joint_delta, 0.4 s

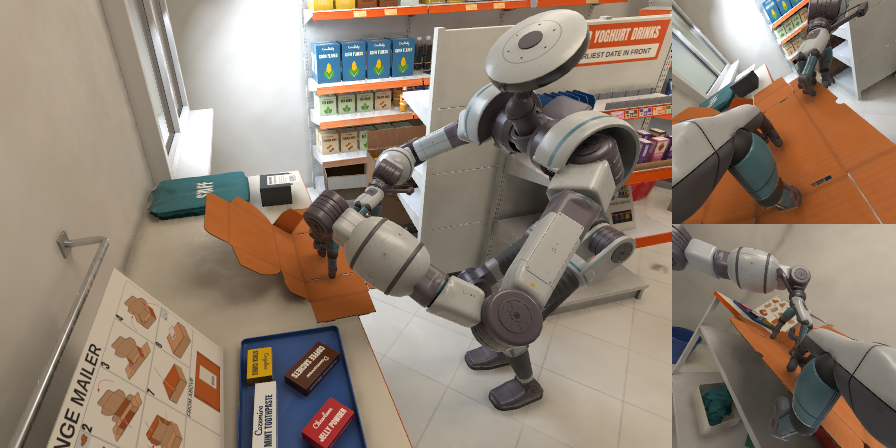R joints 58 55 -39 136 31 -40 28, 615 -70 791, 39 35 -85, 63 57 53, 30, tips 24 24 133, 24 93 135, 9 55 93. L joints 93 34 -46 95 87 -85 -39, 751 77 822, 0 0 -100, -5 100 0, 52, tips 21 -8 153, 21 -107 154, 9 -54 93. Torso joints 277. Base. Camera 915 1000 1509, -18 -84 -52, -97 23 -3

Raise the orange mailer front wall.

R649441477469634267487501t500500501i500500500m500499499 L492499493493493505491501t499500500i501499501m500500500 B500500500
